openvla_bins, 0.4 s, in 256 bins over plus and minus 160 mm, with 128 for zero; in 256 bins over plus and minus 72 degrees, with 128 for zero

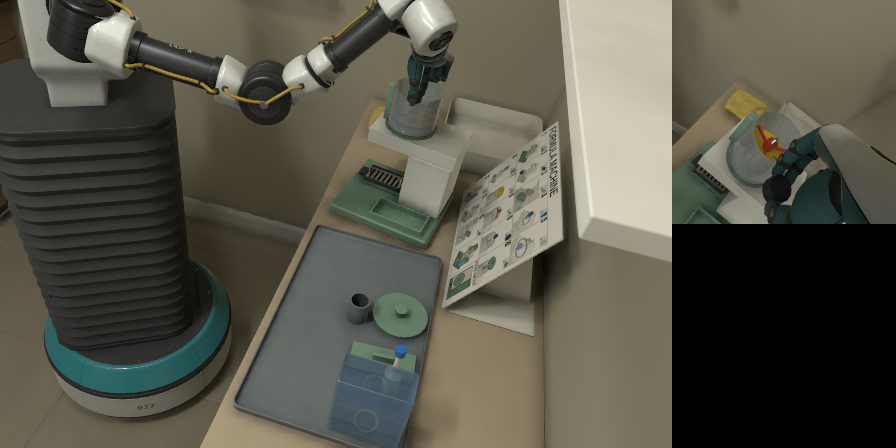R 162 -264 1104, -7 69 72, 34 -66 67, 22, tips 15 26 124, 23 64 126, 6 63 125, -10 43 56, -22 41 51. Base. Camera 1633, 11 -74 -67

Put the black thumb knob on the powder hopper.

145 93 177 123 123 128 20 128 128 128 128 128 128 128 128 128 128 128 128 128 128 128 128 128 128
